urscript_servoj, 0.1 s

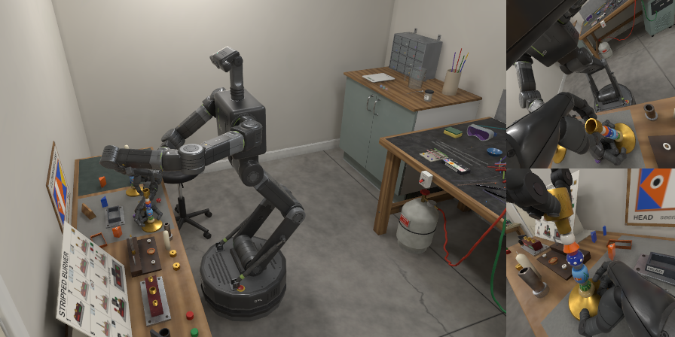R joints 58 0 -80 65 -125 27 -119, 486 239 865, -24 69 -69, 94 34 1, 36, tips 15 12 112, 15 83 113, 6 43 74, -10 40 66, -22 39 60. L joints 95 32 -92 57 122 -115 -125, 485 242 1035, 0 0 -100, 92 38 0, 22, tips 15 -28 124, 23 -64 125, 7 -64 126, -10 -43 56, -22 -42 51. Torso joints 325. Base. Camera 522 1670 1943, -29 -81 -51, -94 34 -1
servoj([1.0120, -0.0025, -1.3994, 1.1372, -2.1774, 0.4737, -2.0819]) # right
rq_move(158) # right
set_thumb([0.015, 0.012, 0.112]) # right
set_index([0.015, 0.083, 0.113]) # right
set_middle([0.006, 0.043, 0.074]) # right
set_ring([-0.010, 0.040, 0.066]) # right
set_little([-0.022, 0.039, 0.060]) # right
servoj([1.6520, 0.5566, -1.6043, 0.9949, 2.1319, -2.0080, -2.1860]) # left
rq_move(198) # left
set_thumb([0.015, -0.028, 0.124]) # left
set_index([0.023, -0.064, 0.125]) # left
set_middle([0.007, -0.064, 0.126]) # left
set_ring([-0.010, -0.043, 0.056]) # left
set_little([-0.022, -0.042, 0.051]) # left
set_torso([0.325])
set_base([0.000, 0.000, 0.0000])

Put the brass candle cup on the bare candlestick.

servoj([1.0013, -0.0100, -1.4065, 1.1106, -2.1668, 0.4678, -2.1001]) # right
rq_move(152) # right
set_thumb([0.011, 0.012, 0.113]) # right
set_index([0.013, 0.088, 0.114]) # right
set_little([-0.021, 0.039, 0.060]) # right
servoj([1.7737, 0.4657, -1.8937, 0.9772, 2.1822, -2.0213, -2.5591]) # left
rq_move(237) # left
set_thumb([0.017, -0.048, 0.118]) # left
set_index([0.022, -0.054, 0.122]) # left
set_middle([0.006, -0.053, 0.121]) # left
set_little([-0.021, -0.041, 0.051]) # left
set_torso([0.326])
set_base([0.000, 0.000, 0.0003])
